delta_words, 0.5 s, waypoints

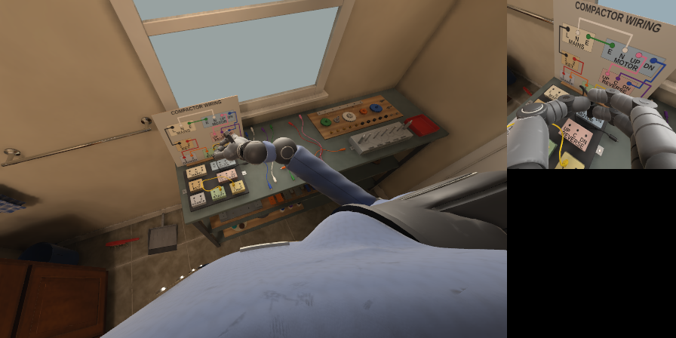R -139 647 514, -55 60 58, 69 -6 72, 0, tips 0 -13 159, 15 3 160, -15 13 161. Base. Head -19 58. Camera 1733, 0 85 52, 100 0 0

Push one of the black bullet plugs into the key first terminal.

R left 19 down 13 near 9 tipaway 2 cw 5 tipleft 2t500521485i500484489m500480489 B500500500
